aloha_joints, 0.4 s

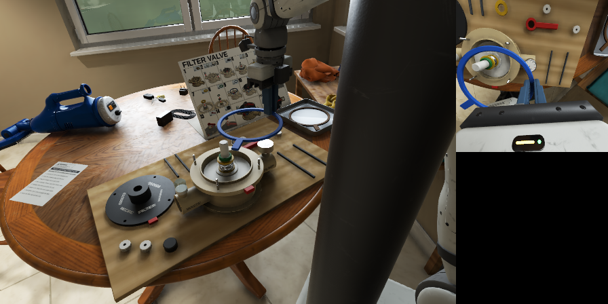R joints -57 16 94 0 70 -20, 339 428 224, 0 0 -100, 97 -23 0, 8. Torso joints 355. Base. Camera -214 145 529, 64 51 -57, 56 -82 -10
[-0.990, 0.287, 1.633, 0.006, 1.220, -0.353, 0.07, 0.355, 0.000, 0.000, 0.000]

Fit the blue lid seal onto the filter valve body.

[-1.056, 0.333, 1.591, 0.009, 1.215, -0.583, 0.00, 0.355, 0.000, 0.000, 0.000]
